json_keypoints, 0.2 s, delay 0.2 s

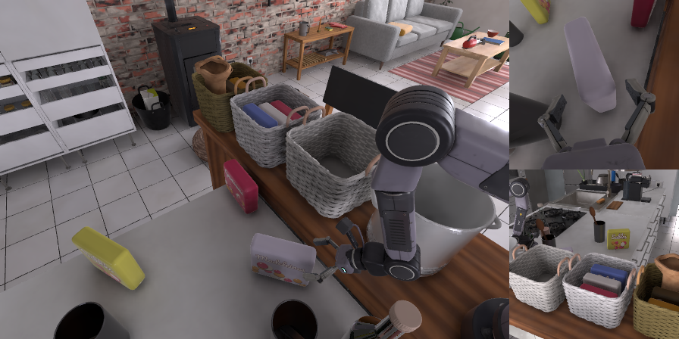R 407 -124 1045, 77 -19 -61, -23 -97 0, 83. Camera 479 195 1624, 14 -71 -69, -98 -18 -1
{"arm": {"points": [314.0, -102.2, 1117.7, 419.0, -74.2, 1045.1, 394.8, -174.7, 1045.1]}}

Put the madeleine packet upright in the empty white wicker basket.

{"arm": {"points": [314.1, -102.2, 1117.9, 413.6, -96.7, 1045.1, 400.2, -152.2, 1045.0]}}
